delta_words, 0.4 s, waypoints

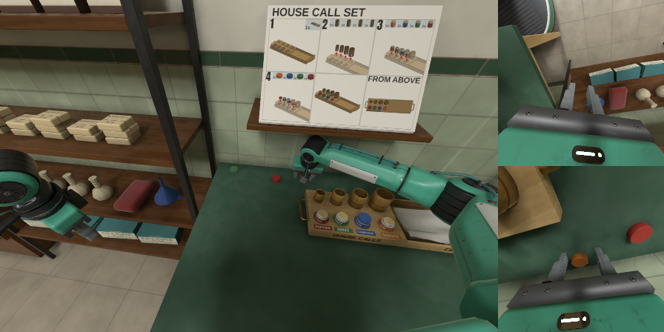R 234 563 597, 7 94 34, -97 -1 22, 55. L -389 416 248, -1 99 13, -88 -7 47, 24. Base. Head -8 40. Camera 1415, 0 65 76, 100 0 0

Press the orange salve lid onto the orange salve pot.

R right 13 down 2 away 3 tipaway 0 L right 0 B500500500
